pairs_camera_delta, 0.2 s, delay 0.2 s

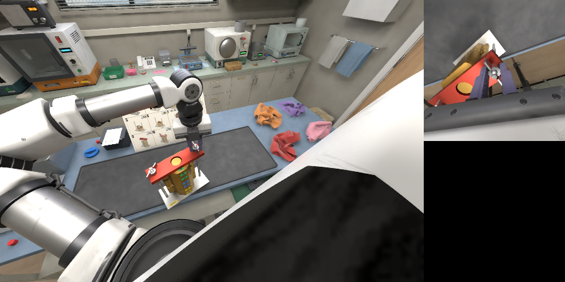R -58 22 503, 2 69 72, 98 -15 12, 21. Base. Camera 610, 0 -66 -75

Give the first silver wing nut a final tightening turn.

position x=+0 y=+0 z=+0 rotation rx=+0.0 ry=+1.3 rz=+1.5 grip=-11 | base forward=+0 left=+0 turn_left=+0.0
